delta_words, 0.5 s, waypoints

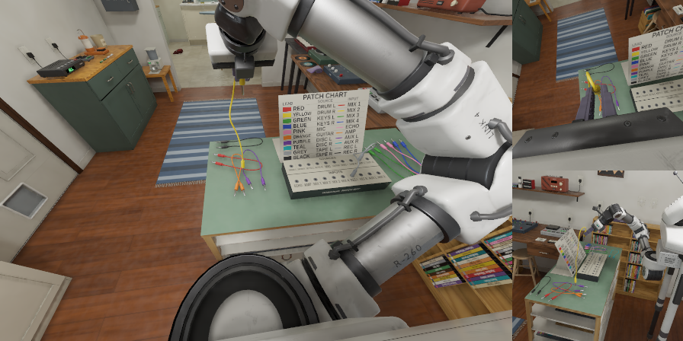R -32 145 420, -9 70 71, 99 -1 13, 13. Base. Camera 1355, 0 75 66, 100 0 0

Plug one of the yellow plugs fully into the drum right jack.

R right 0 close 13
